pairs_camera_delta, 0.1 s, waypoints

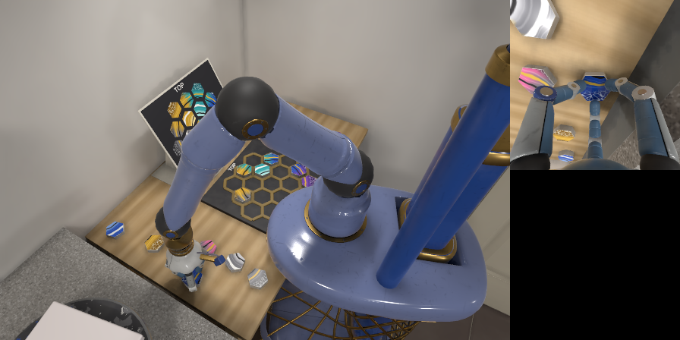R -169 278 912, 1 68 73, -68 55 -49, 34, tips 0 -24 146, 22 13 147, -22 13 147. Base. Camera 892, -1 -67 -74

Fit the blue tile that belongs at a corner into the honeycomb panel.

position x=+0 y=-21 z=-8 rotation rx=+0.3 ry=-0.5 rz=-0.3 grip=-14 thumb thumb_x=+0 thumb_y=+10 thumb_z=-4 index index_x=-15 index_y=-9 index_z=-7 middle middle_x=+13 middle_y=-7 middle_z=-6 | base forward=+0 left=+0 turn_left=+0.0
